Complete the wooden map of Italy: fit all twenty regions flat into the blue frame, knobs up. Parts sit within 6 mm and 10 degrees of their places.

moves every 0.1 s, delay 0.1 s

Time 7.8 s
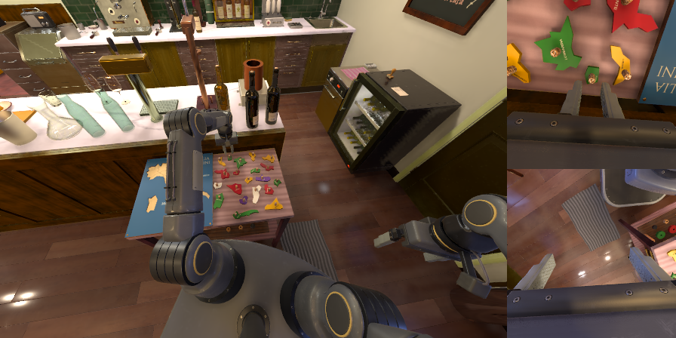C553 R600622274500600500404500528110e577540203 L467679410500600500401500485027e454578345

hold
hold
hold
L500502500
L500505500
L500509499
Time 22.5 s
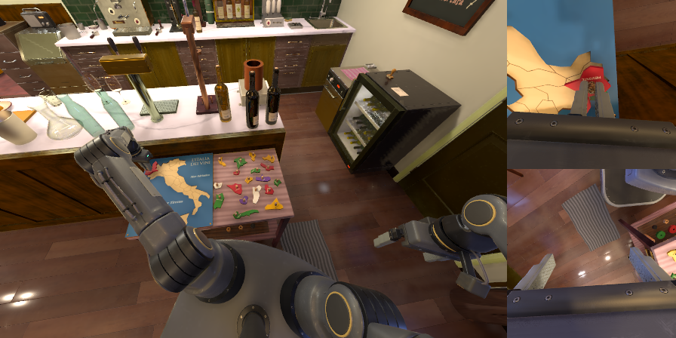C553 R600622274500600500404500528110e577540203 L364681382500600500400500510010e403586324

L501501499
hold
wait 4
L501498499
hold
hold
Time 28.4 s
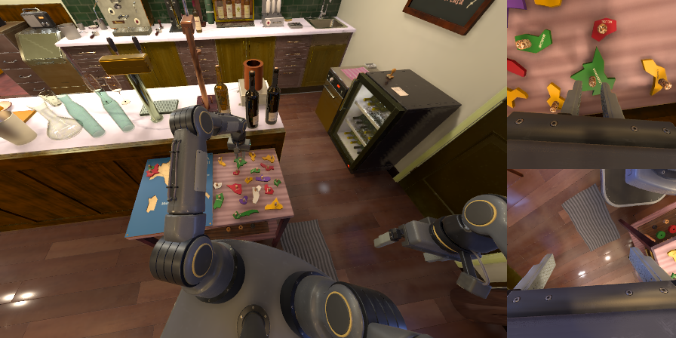C553 R600622274500600500404500528110e577540203 L483682402500600500401500513027e459576344

hold
hold
L499500499
L498500499
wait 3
L500502499
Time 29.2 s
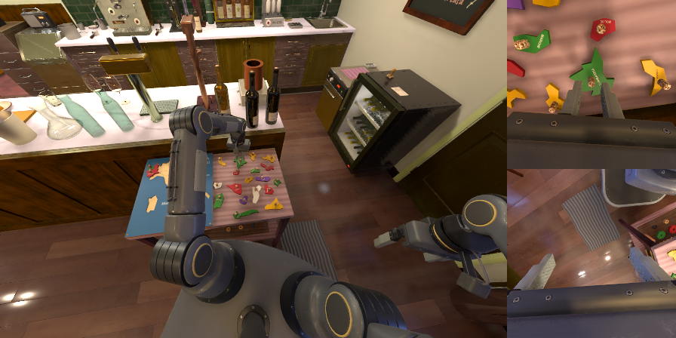C553 R600622274500600500404500528110e577540203 L483682402500600500401500513027e459576344

L500505500
L500508500
L500509500
L500509499
L499507499
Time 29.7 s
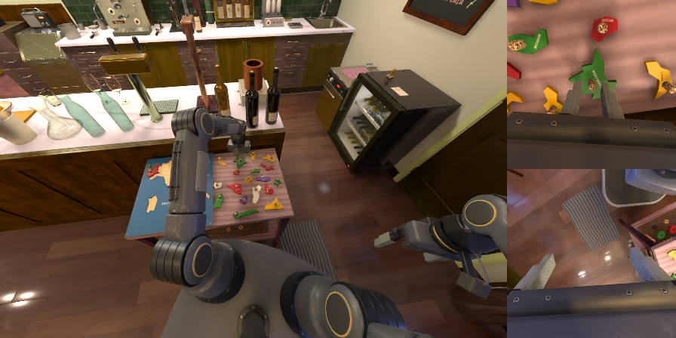C553 R600622274500600500404500528110e577540203 L483685403500600500401500513027e459578345

hold
hold
hold
L500499499500500500480
hold
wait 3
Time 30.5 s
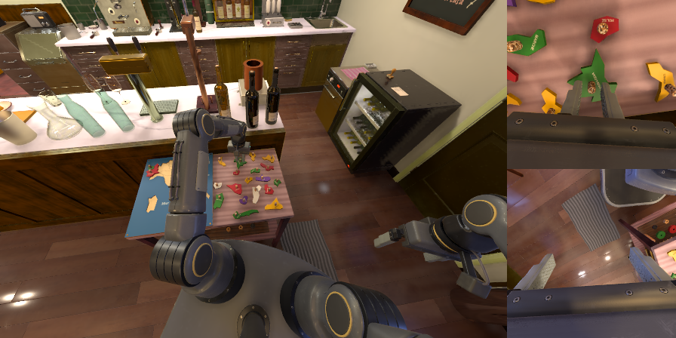C553 R600622274500600500404500528110e576540203 L483687402500600500401500513021e460579346

hold
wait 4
L500494499
L499486499
L496477499500498500500e493487494
L491473499500496500500e489484492
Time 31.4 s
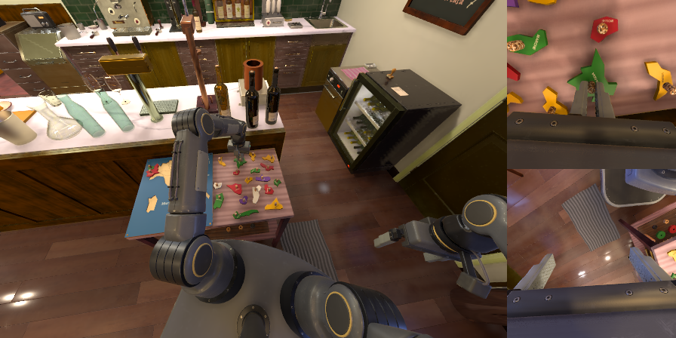C553 R600622274500600500404500528110e577540203 L483685402500600500401500513010e459578345

L477477497500492500500
L462484495500487500500
L446492494500481500500
L435496493500477500500
L432499493500476500500
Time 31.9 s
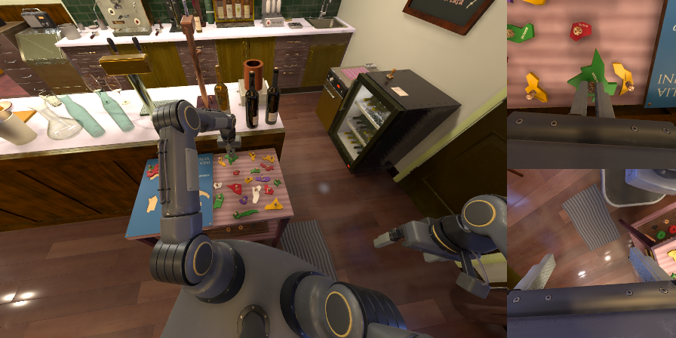C553 R599622274500600500404500528110e576540203 L468676401500600500400500494010e451570340

L430499493500475500500
L432500492500475500500
L431500492500475500500
L432499492500476500500
L432499493500476500500
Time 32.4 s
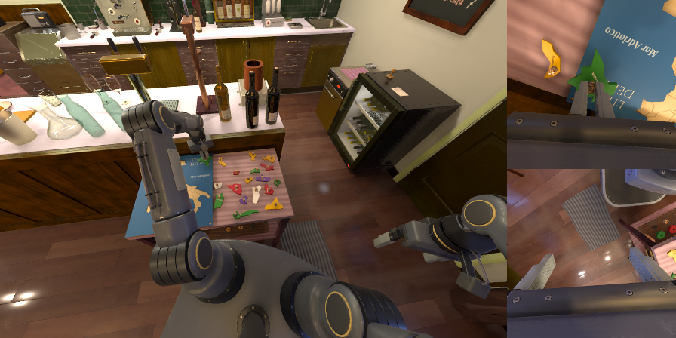C553 R600622274500600500404500528110e577540203 L433676397500600500412500452010e436568336

L430499493500475501500
L430500492500475501500
L433499492500475500500
L433499492501476500500
L443500494501480500500
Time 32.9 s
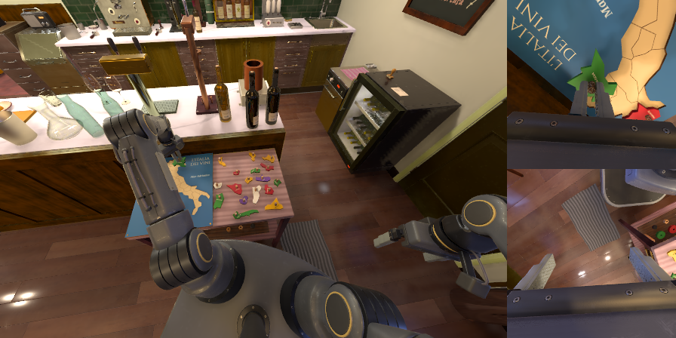C553 R600622274500600500404500528110e577540203 L398676394500600500441500419010e423574333

L454503495500484501500
L471508497500489501500
L484513497500494500500
L495514499
L499511499
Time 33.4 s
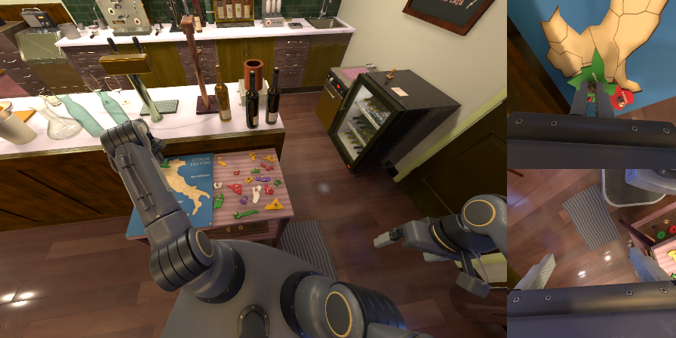C553 R600622274500600500404500528110e577540203 L378679392500600500463500407010e415583334

L501506500
L501501499
hold
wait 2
L501498499500499500500
L502498499
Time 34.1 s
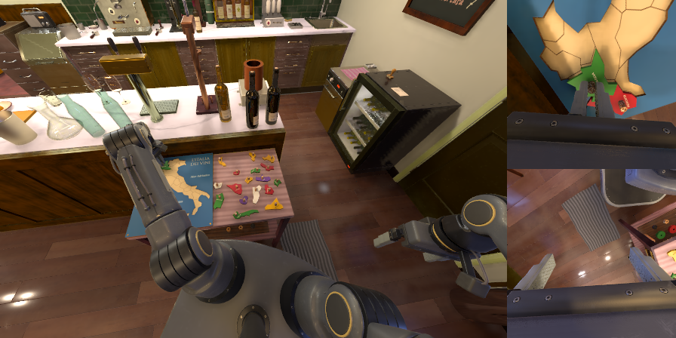C553 R600622274500600500404500528110e577540203 L377682392500600500463500407010e415586334

hold
hold
hold
L500499499500501500500
L500500500
L500502499500501500500
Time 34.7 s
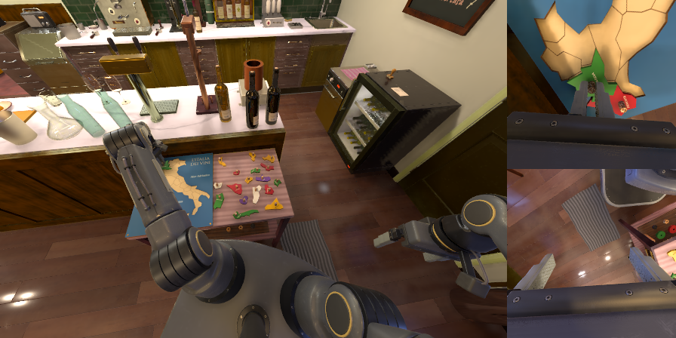C553 R600622274500600500404500528110e577540203 L378682392500600500464500407010e415585334

L500503499
L500504498
L500504498
L500503499
L500502500501501500500
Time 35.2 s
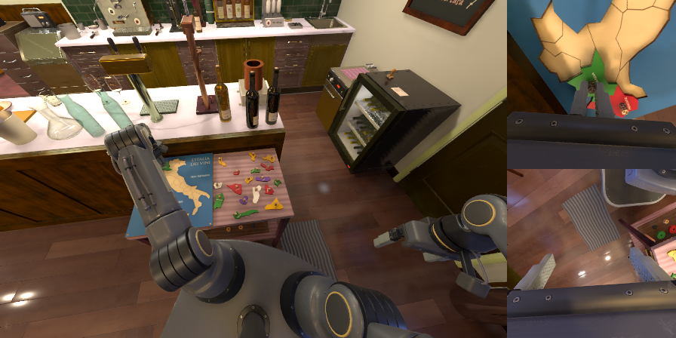C553 R600622274500600500404500528110e577540203 L378684391500600500463500407010e415587335

L499501501
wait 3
L500499499500500500510
L500499499500500500509
hold
hold
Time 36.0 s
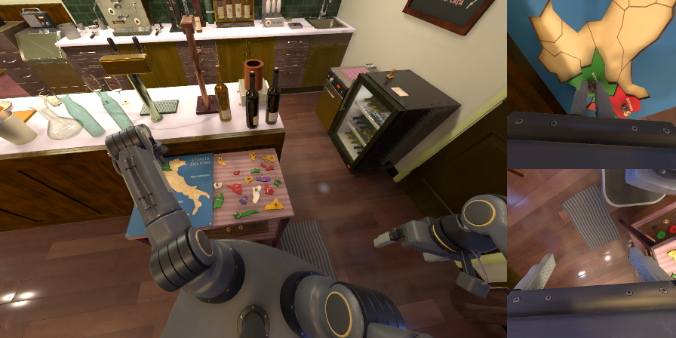C553 R600622274500600500404500528110e577540203 L377685392500600500462500407010e414588335

hold
hold
L501496499
L501491499
L502485499
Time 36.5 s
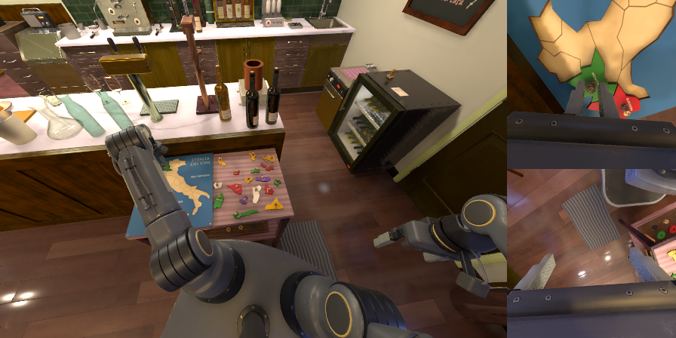C553 R600622274500600500404500528110e577540203 L377685392500600500462500407019e414588335

L505480498
L515482495500499500508
L529487492500498500500
L544493488500497500500
L554496485500496500500
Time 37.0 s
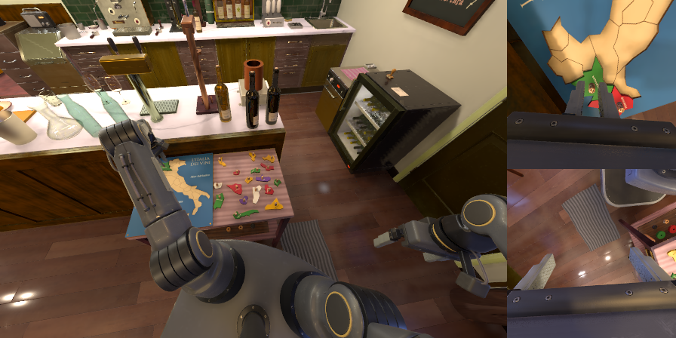C553 R600622274500600500404500528110e577540203 L383678391500600500463500407019e418578333

L561498483500496500500e524469493
L565499482500496500500e526472494
L564499482500495500500e528476495
L566499482500495500500e531478497
L564499483499495500500e531482497
